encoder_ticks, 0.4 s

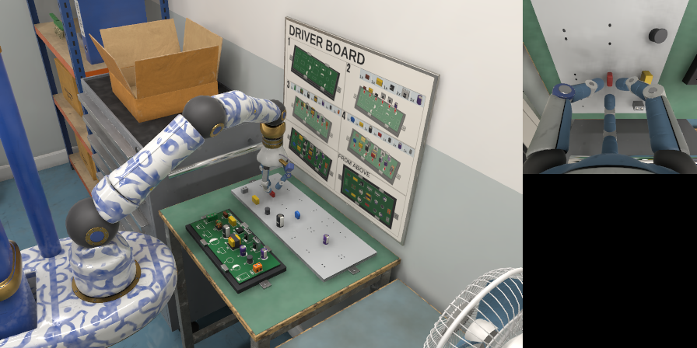R joints -3 51 33 73 -28 64 -122, 586 215 39, -1 1 -100, -94 33 1, 21, tips 0 -19 146, 16 9 146, -16 9 146. Torso joints 469. Base. Camera 92 -901 879, 32 77 -55, 92 -38 -1
2012,2628,2425,2883,1734,2771,660,21,0,-19,146,16,9,146,-16,9,146,469,0,0,2048

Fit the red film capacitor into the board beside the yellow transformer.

2010,2631,2420,2895,1727,2751,668,21,0,-18,147,16,9,146,-16,9,146,469,0,0,2048
